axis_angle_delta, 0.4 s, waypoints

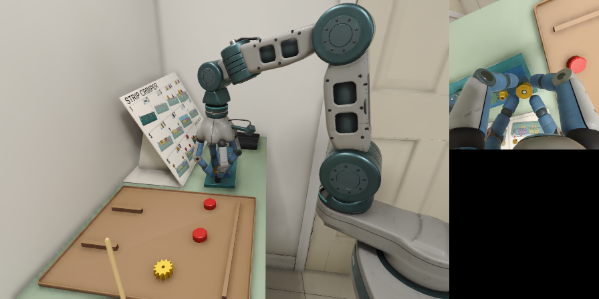R 526 -183 862, 0 0 -100, 88 48 0, 33, tips 0 -26 157, 26 0 157, 0 26 157, -26 0 157. Base. Camera 377 440 1232, 18 -88 -44, -98 -20 0

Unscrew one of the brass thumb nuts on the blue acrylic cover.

position: 0.0 0.0 0.1; rotation: 0.00 0.00 -1.00 52.1; gripper: 3.4; thumb: 0.0 0.0 0.0; index: 0.0 0.0 0.0; middle: 0.0 0.1 0.0; ring: -0.1 0.0 0.0
base: 0.0 0.0 0.0
